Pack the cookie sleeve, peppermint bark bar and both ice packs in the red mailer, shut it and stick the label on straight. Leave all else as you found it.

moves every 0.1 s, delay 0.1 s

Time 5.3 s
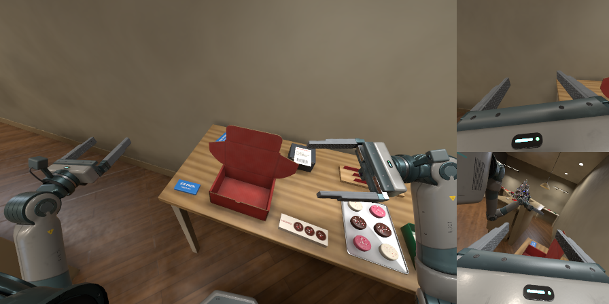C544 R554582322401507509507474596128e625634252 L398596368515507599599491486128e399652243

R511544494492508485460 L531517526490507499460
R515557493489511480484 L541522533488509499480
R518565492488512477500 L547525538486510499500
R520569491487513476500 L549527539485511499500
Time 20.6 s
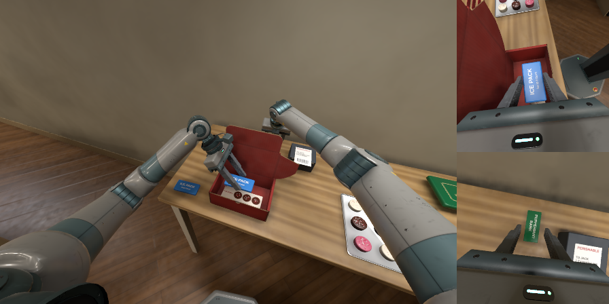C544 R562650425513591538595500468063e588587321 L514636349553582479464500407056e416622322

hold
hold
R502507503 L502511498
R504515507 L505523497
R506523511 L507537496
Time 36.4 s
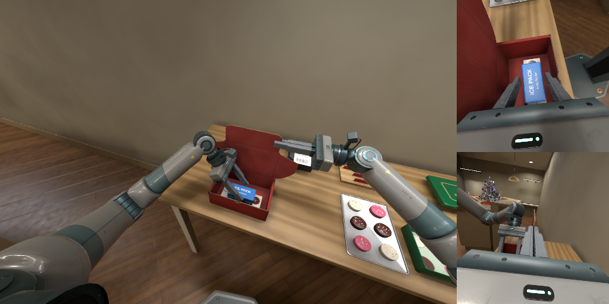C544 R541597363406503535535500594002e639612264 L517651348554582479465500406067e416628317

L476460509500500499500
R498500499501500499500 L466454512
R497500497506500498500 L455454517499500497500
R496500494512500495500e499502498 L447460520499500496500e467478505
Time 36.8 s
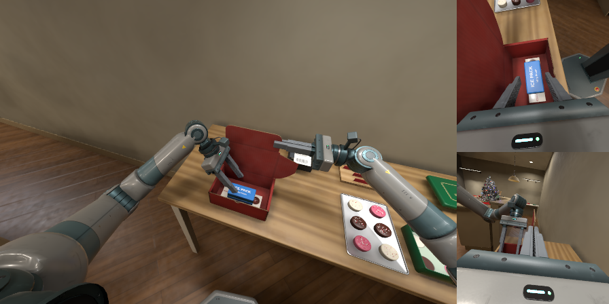C544 R541597363406503535535500594002e639612264 L509639351554582480465500406067e412623320

R495501490521500492500e498506495 L442465524499500496500e463478501
R494502488529500489500 L440468524498500496463e456470501
R494503486536500487500 L440469526498500496500e456467501
R494505485540500485500 L441470527498500495500
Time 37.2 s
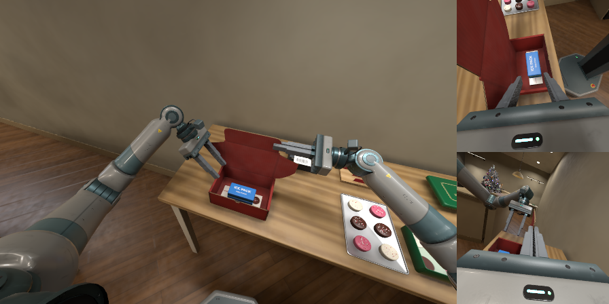C544 R540598360407503536534475591003e639614262 L491628359558579478465500406044e400616321

R494507485543500484500 L445471532498500495500
R494509486544500484490 L452472539498500494500e478466508
R495511487544500484500 L467476548498500494500e494466518
R496511488544500484500 L483481554499500495500
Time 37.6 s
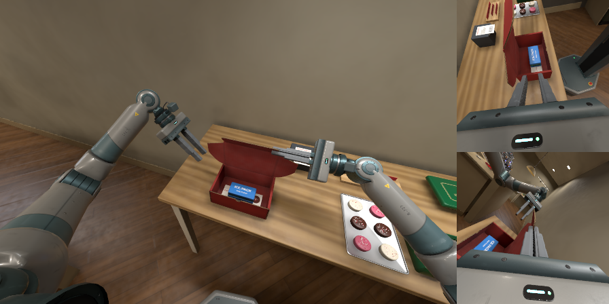C544 R538600356407503536525433570002e637620258 L474619371563574476465500406030e389606322

R497512489544500484500 L498488549499500496500
R497512490544500485500 L508493539
R498512492541500486500 L509497523500500499500
R498510493536500487500 L506499511
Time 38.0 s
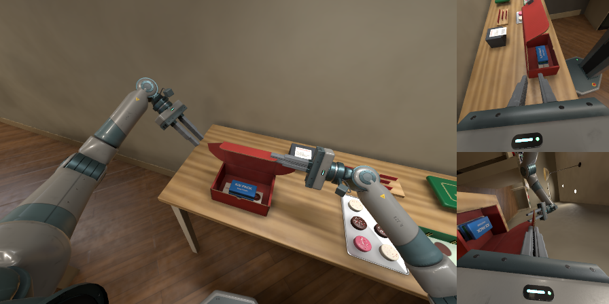C544 R537604352407501537511405530002e631628252 L473615386566571475465499406030e393597330

R498508495529500490500
R499505496520500493532
R500501499507501498500
R500497501493501502500
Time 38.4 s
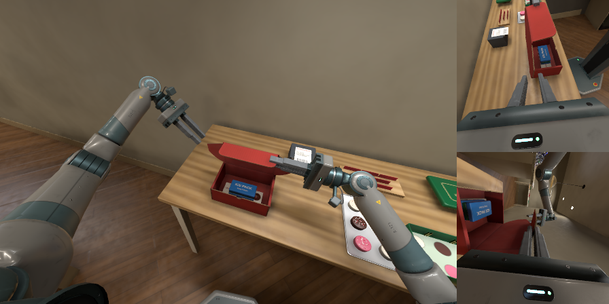C544 R536607351407500537500400499022e626633250 L474615388566571475465500406030e396596332

R501493503479500507500
R502489504469500511500
R503486507461500514500e519477515
R504484508457500516500e521474516
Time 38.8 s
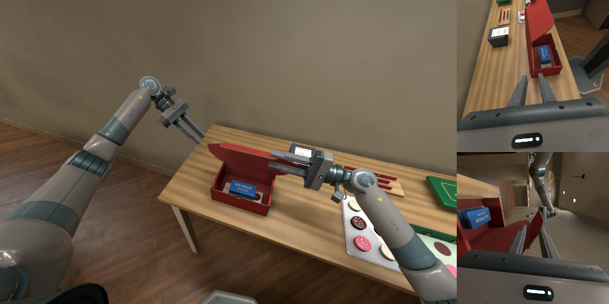C544 R537605352407501538508403522034e628631251 L474615388566571475465500406030e396596332

R509486507459500515500e520474514
R515488504464500513500e518478508
R527492497474500509500
R537495491482501505500
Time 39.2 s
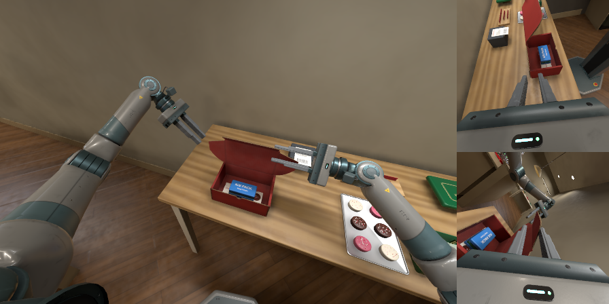C544 R540601355407502537522424561034e635623255 L474615388566571475465500406030e396596332

R545500487484502500500
R547504487482504496500
R544507489477506492500
R540510491473508488500
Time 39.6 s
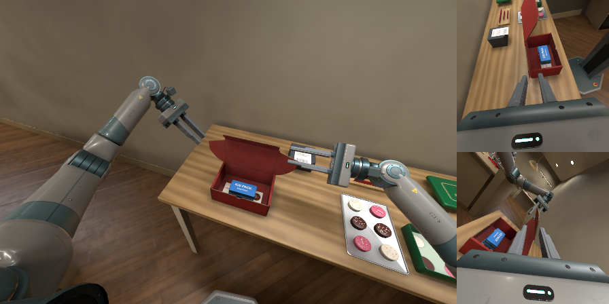C544 R554601351408510539525438575034e643615248 L474615388566571475465500406030e396596332

R536512493470509486500
R534514495469509485496
R529516496469509485500
R524517498470510485500
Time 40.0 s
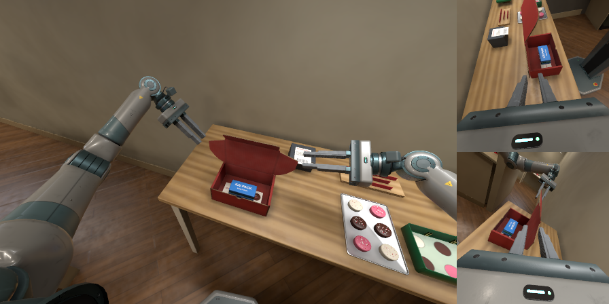C544 R565605349415536539525462589030e655597245 L474615388566571475465500406030e396596332

R517519501470510484500
R511519504472510484500
R506517505476508486500
R503514505481506488500
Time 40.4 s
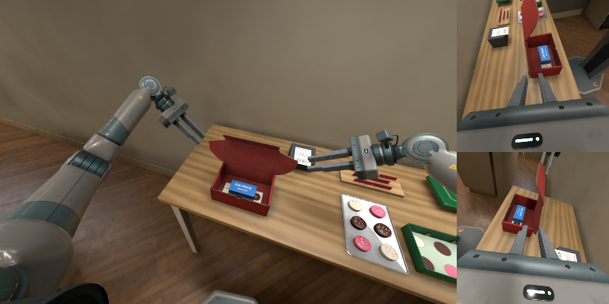C544 R571612350427561531531488594030e657587252 L474615388566571475465500406030e396596332

R501508502488504492500
R500503500
hold
hold
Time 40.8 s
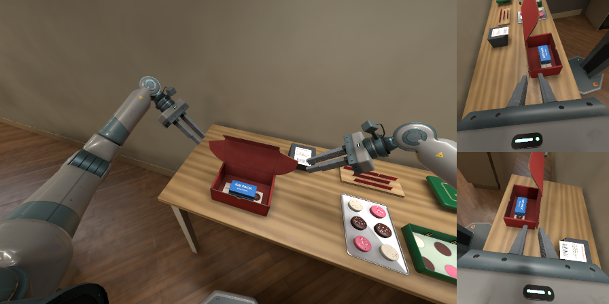C544 R572615351434571525535499594030e656584260 L474615388566571475465500406030e396596331

hold
hold
R495504506502500500500 L507504501502500499500
R491509513504500499500 L514509503504500498500
R485514517504500499500 L521514502505500498500
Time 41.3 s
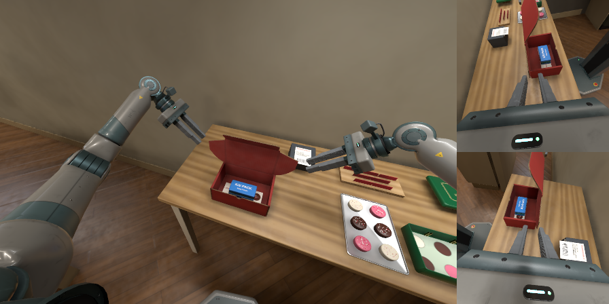C544 R572615351434571526535498594030e655585260 L474615388566571475465500406030e396596332

R481516517504500499500 L524516500505500498500
R478516514 L525516497
R478516511 L524516494
R479514508 L521514493
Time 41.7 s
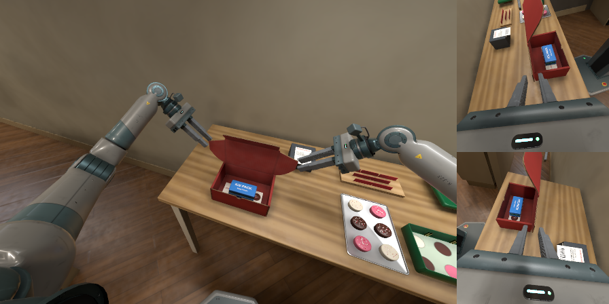C544 R566620357435570528535494594030e652589265 L481620388567571479465506407030e399600331

R482512506500501500470 L518512492500499500470
R487508502500505500500 L511507493500494499500
R492504497500511500500 L504504493500489499500
R493503493501516501500 L500502491500483499500
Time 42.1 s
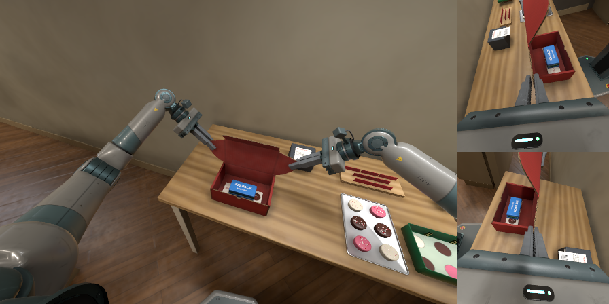C544 R561624360435570530536494593002e649592268 L487624387568571480466506406003e400603330

R492503492501520501500 L500502490500480499500
R492503492500522501500 L501502489499478499500e479519475
R491503492500523501500 L501502489499477499500e481518475
R491503493500523502500 L502502489499477499500
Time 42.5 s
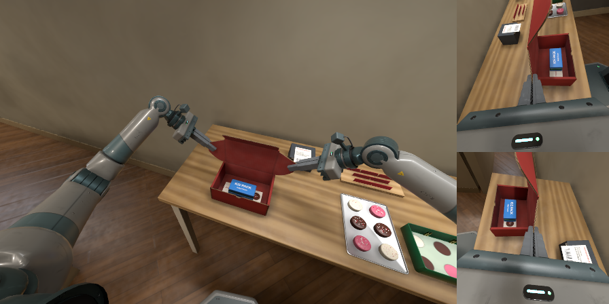C544 R560624358442569543554493584002e651593264 L487624385572570495487507401002e393608323

R491503493500523502500 L502502489499478499500
R490503494500523502500e489518504 L503502489499478499500
R490503494499523502500 L503502489498478499500
R490503495499523502500 L504502489498478499500
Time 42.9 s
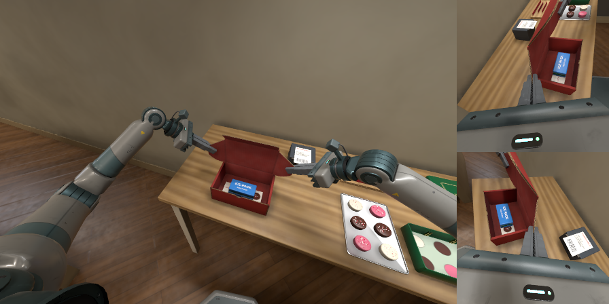C544 R558625356454568557574493567002e650597262 L487625382572568514513507401002e387613315

R490503496499522502500 L504502489498478499500
R490503497499522501500 L505502489498478499500
R490503497500522502500 L505502489499478499500
R491502498500520502500 L505501490499481499500
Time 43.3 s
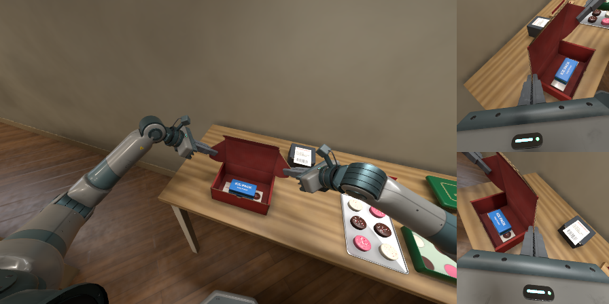C544 R555625354469567568589495545002e644605266 L488625379567567532538506408002e384617309

R493502498499515501530 L505501492499486499530
R498502500499503500500 L503501497499498500500
R502502501498490499500 L500501502499510501500
R508500503499478499500 L497499507500522501500
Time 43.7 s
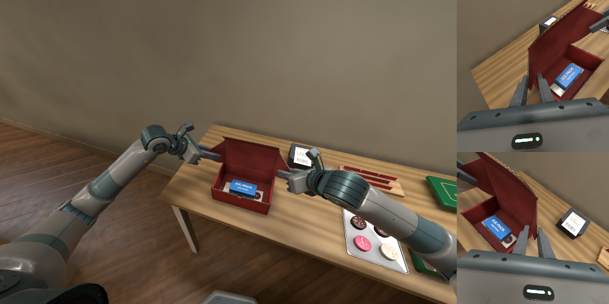C544 R552625353481567572596496529032e636613271 L490625377561567543554504416033e387622307

R511498502499470499500 L493498509500530502500
R518495496499467499500e544450470 L485495508500533502500
R524492488499468499500e542447467 L475492506500533502500
R531489477500470499500 L463489501501530501500
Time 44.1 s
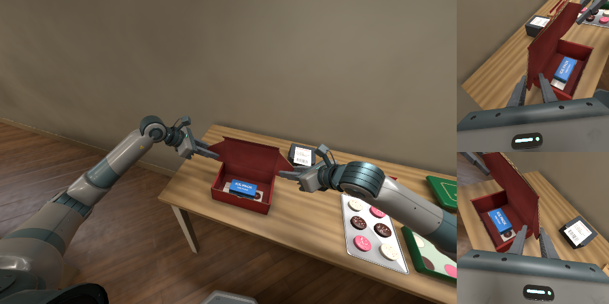C544 R555626354464568563584494554032e646602264 L488625379569568524529505404032e384614311

R534487472500472500504 L457487499501528500504e492479510
R532487485501472502500 L467488508500528498500
R527490505502472504511 L482491521499528495511
R522493525503473507500 L499494532499528493500
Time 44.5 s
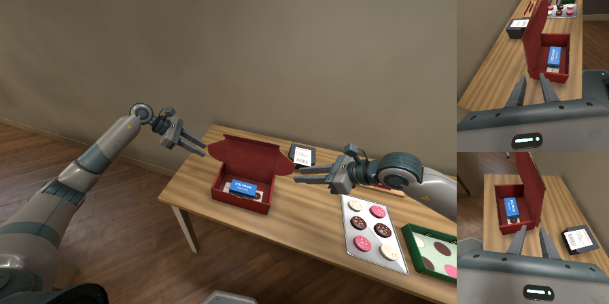C544 R566623347446569548562494578036e658586251 L475622381573569501496506400036e381607315

R518496534504474508500 L507497538498526492500
R512496536504475508514 L514497536499524493514
R505495535504477508500 L519497531499522493500
R494495530504481506500 L525496520500518495500
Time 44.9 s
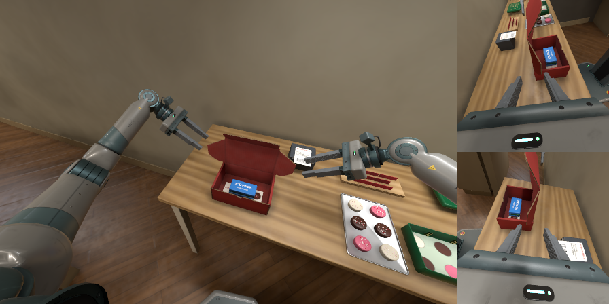C544 R573621356429563532537495593061e655587257 L476621392575562477467505406061e396601329

R483496523 L529497507500511497500
R479498514 L525499498
L515499494
R492498501
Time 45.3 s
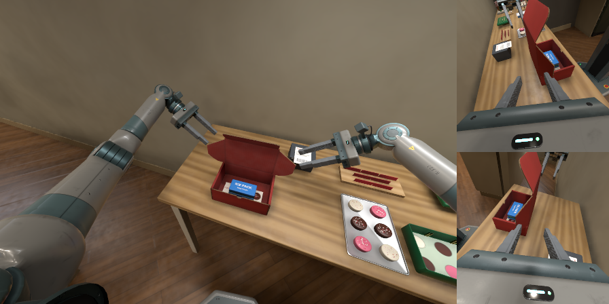C544 R569620365421558521521494598061e648592269 L484620396574557464452506412061e411594338

hold
R499499500500500500500 L500500499
hold
hold
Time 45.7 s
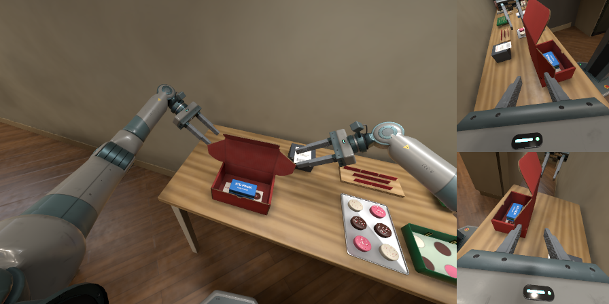C544 R568620366421558521521493597061e648592271 L486620396573558465453506412061e412595339

R499499498
hold
hold
L500499498
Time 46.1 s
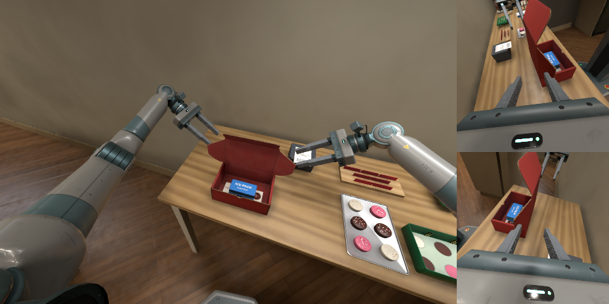C544 R568620366421558521521494598061e647592271 L486620396573558465453506412061e412595339

hold
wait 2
R495499498500498500500 L497499492500498500500
R490500496500497500500 L495500484500497500500
R483501492500497500500 L497501476500497500500
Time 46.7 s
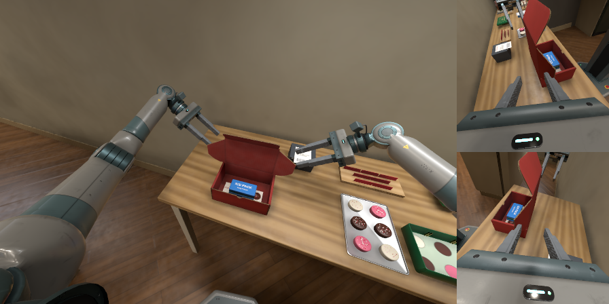C544 R567620365421558520520494598061e647592271 L486620395574558465453506412061e411595338

R478503488 L502502472
R474504487501499500500 L510504472
R472505489 L516505473
R470505493 L522505477
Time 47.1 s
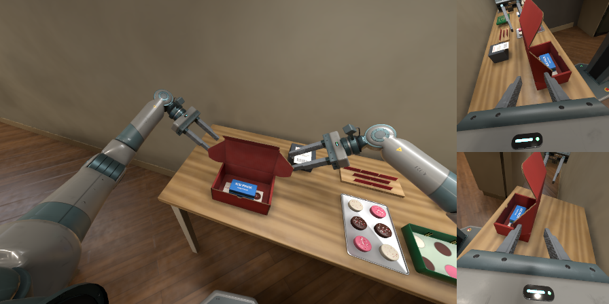C544 R561621362421558519518493598061e647593272 L487621387574558467455507411061e405601333

R469504497 L524504479
R469502500 L526502483
R471500502500500500496 L524501484500500499496
R477498499 L519498485501499499500
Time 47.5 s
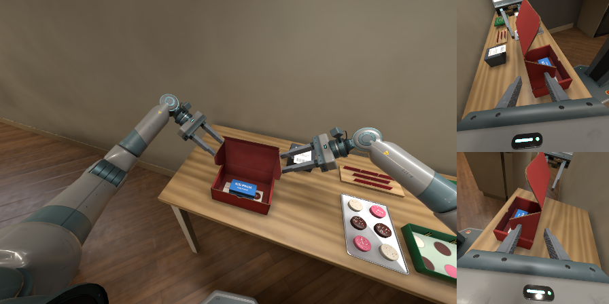C544 R551623362420558518518493598061e644596274 L494623381574558467455506411061e405606331

R481496495502500499494 L512496484502499499494
R486497489506500498500 L505496483505499498500e494511490
R490499486510501497500 L500499483509500497500e489514485
R492504483514501496500 L497503481514500495500
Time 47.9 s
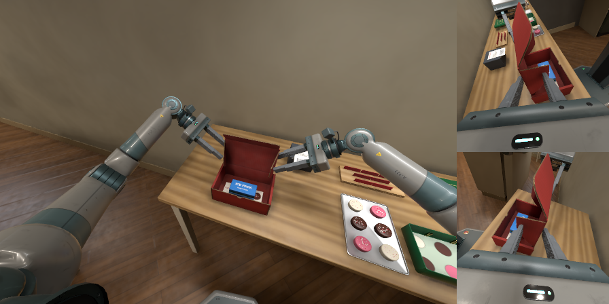C544 R545622360421558520517490598052e643596276 L498622376575558469456510411053e404608328

R493507481518500494500 L495507480518500494500
R493510480521499493500 L494510479521501493500
R493511480522499493500 L494512480522501493500
R494513482522499493500e509506476 L494513482523502493500
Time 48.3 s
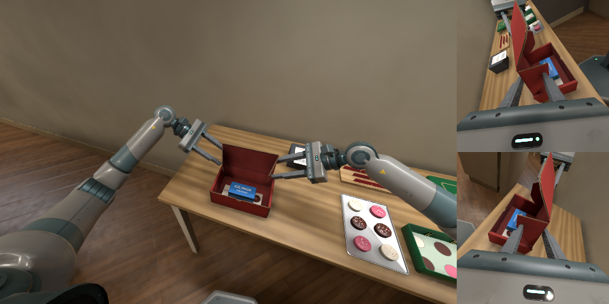C544 R543625355425558532516469594052e646597269 L497624370579558481457530415053e397614320

R495514484522498492497 L495514484523502493497
R496514487522498492500 L496514486523502494500
R496514488522497491500 L496515489523503495500
R497513490518494489500 L496514492521506498500
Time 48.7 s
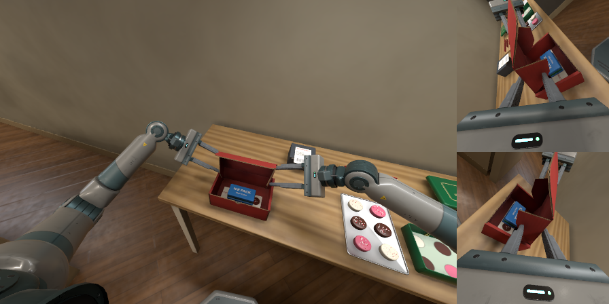C544 R542629350430555545511446583050e649599261 L495629366583555494459554427050e389621309

R499511493515490486500 L496512494519510502500
R501509495511487484500 L496509497518512506500
R502508497508486483500 L496507498517513509500
R502507497506488484500 L496506499515512509500
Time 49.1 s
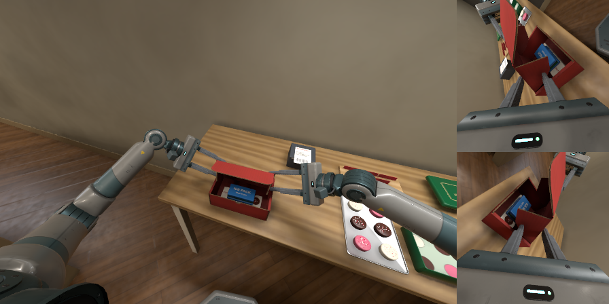C544 R542633348433557548493432573050e649600259 L494633364582558498451568445050e386623305

R501505497504490486500 L497504498512511508500
R500503497503493491500 L498503498507507506500
R500501498501496495500
hold
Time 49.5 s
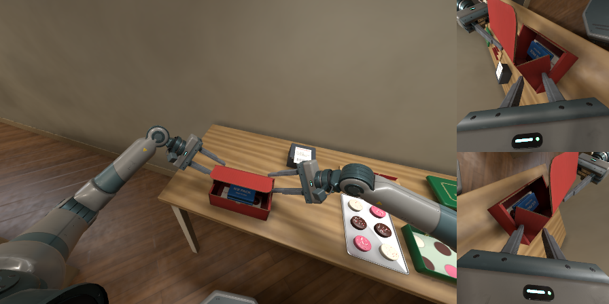C544 R542634348437564544476430568050e649597263 L493634364576565497440569460050e386620308

hold
hold
L496493508497498501500
L493485518493495504500
L494476530485490508500
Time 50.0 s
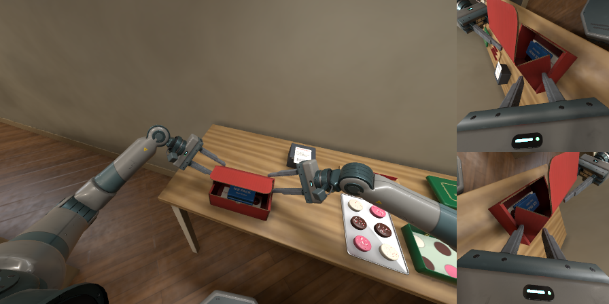C544 R542635348437565543475431568050e649597264 L493634364576565497439568460050e386620308

L499472534476484513500
L514475527470480516500
L529480516467478518460e552472551
L546489499467478518460e561480544
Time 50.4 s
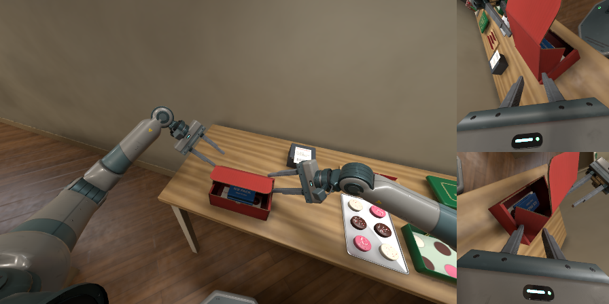C544 R542635348437565543475431568050e649597264 L492627374568573492440550438050e394611321

L557495488468478518470e567486537
L561501481470479517500
L558504477472480516500
L546508476478484512500
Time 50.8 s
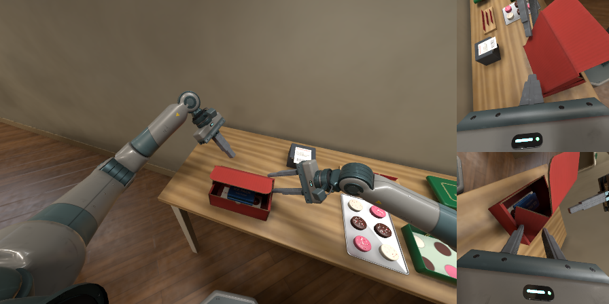C544 R542635347437565543475431568050e649597263 L509625372556580478452511413000e413605334

R500498499 L532512476485488509500
R503495500498501500500 L516517476492492505500
R507489500495502501500 L505519476497496502500
R512479501488505504500 L498517480500498500500
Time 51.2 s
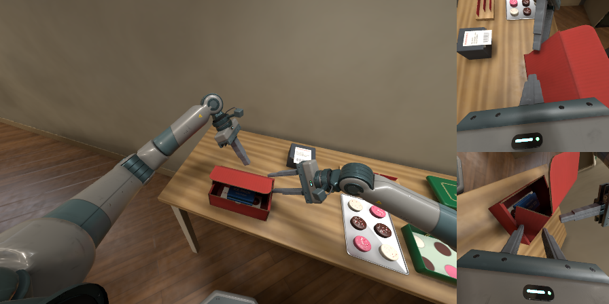C544 R542635347437565543475431568050e649597263 L521628365550581470466487407000e425606336

R514470500481508507500 L496512485
R510460498472512510500 L497509491501500499500
R502457492466515512500 L498505495
R484459483462516513500
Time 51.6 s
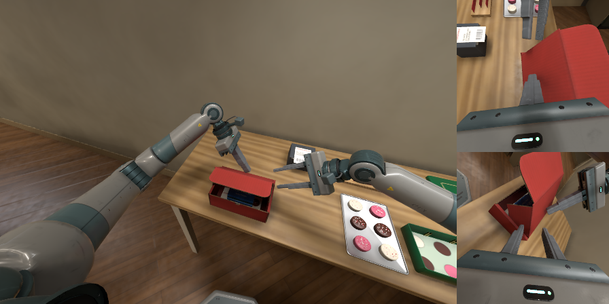C544 R547627348436568536485443581049e651591265 L521633360551581471468487406000e423610334

R467465473462516513460e489488530
R451472465462516513460
R442476460463516513460
R437479457464515513500
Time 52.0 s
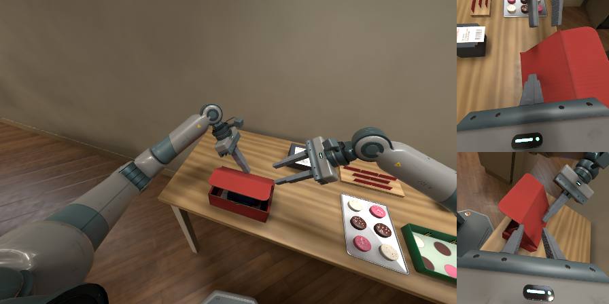C544 R539615341430569519508481598049e648586274 L521633360551581471468487406000e422610333

R435480457465515513500
R436485459467514512500
R440493463471512510468
R450508471479509507500
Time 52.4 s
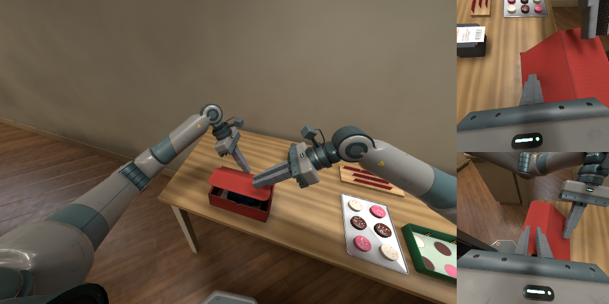C544 R519608328423564505524522594008e641589284 L521633360551581471468487406000e422610333

R461522480487505505500
R475531489
R485535496498501501500e491522495
R494534502502501500500e496517492
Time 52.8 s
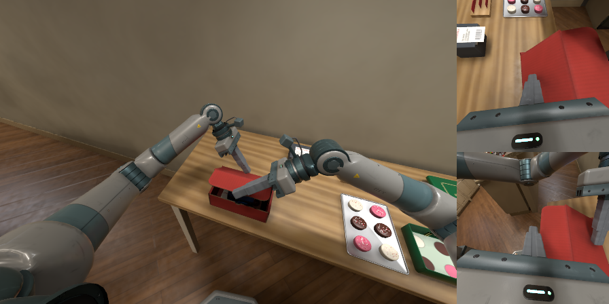C544 R504613321419559499529542586000e633597288 L521633360551581471468487406000e422610333

R499534505505500498500
R502533507507500497500
R504532511509500497500
R506528516511500497500
